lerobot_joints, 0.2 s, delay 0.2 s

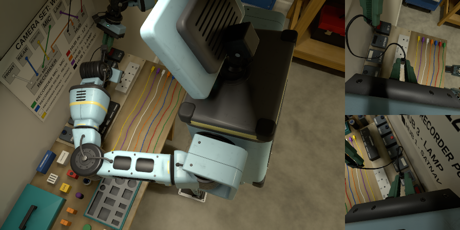R joints 99 40 -85 81 -75 62 -41, 586 -147 159, 15 54 -83, 97 -23 2, 12. L joints 97 21 -84 91 -85 62 -23, 485 -47 160, -1 -55 -84, -100 0 1, 12. Torso joints 483. Base. Camera 74 460 1113, 13 -40 -91, -93 -36 3
{"right_j1.pos": 98.8, "right_j2.pos": 39.6, "right_j3.pos": -85.0, "right_j4.pos": 81.4, "right_j5.pos": -74.9, "right_j6.pos": 62.0, "right_j7.pos": -40.8, "right_grip.pos": 11, "left_j1.pos": 97.3, "left_j2.pos": 21.2, "left_j3.pos": -83.9, "left_j4.pos": 91.1, "left_j5.pos": -84.6, "left_j6.pos": 62.3, "left_j7.pos": -23.3, "left_grip.pos": 11, "t1.pos": 483.2, "forward.pos": 0.0, "left.pos": 0.0, "turn_left.pos": 0.0}

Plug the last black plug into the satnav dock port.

{"right_j1.pos": 85.7, "right_j2.pos": 41.2, "right_j3.pos": -80.6, "right_j4.pos": 78.4, "right_j5.pos": -69.9, "right_j6.pos": 50.9, "right_j7.pos": -52.6, "right_grip.pos": 0, "left_j1.pos": 84.8, "left_j2.pos": 24.3, "left_j3.pos": -83.3, "left_j4.pos": 89.7, "left_j5.pos": -85.7, "left_j6.pos": 49.2, "left_j7.pos": -34.3, "left_grip.pos": 0, "t1.pos": 483.3, "forward.pos": -0.2, "left.pos": 0.0, "turn_left.pos": 0.0}
